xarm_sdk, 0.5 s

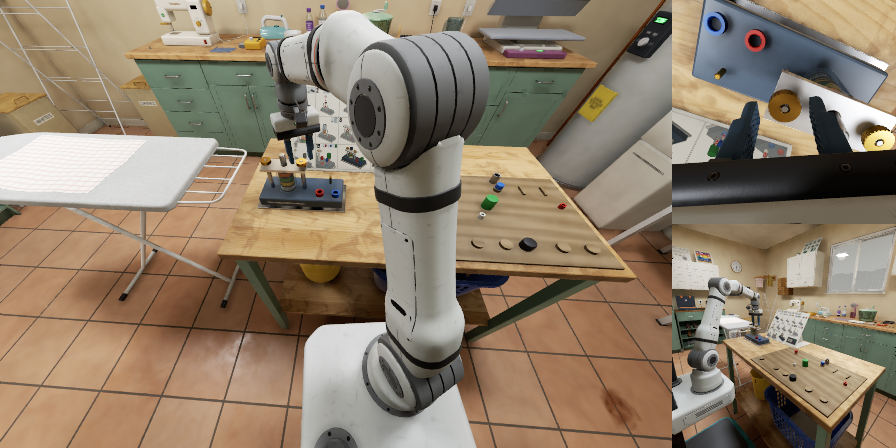R 549 220 161, 1 -1 -100, -35 94 -1, 44. Base. Camera 0 147 527, 63 -3 -77, -5 -100 0
arm.set_servo_cartesian([548.7, 219.6, 160.5, -179.5, 0.4, -159.3])
arm.set_gripper_position(337)
base.move(0.0, 0.0, 0.0)

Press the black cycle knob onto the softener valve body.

arm.set_servo_cartesian([513.9, 128.8, 174.0, -179.4, -4.1, -149.2])
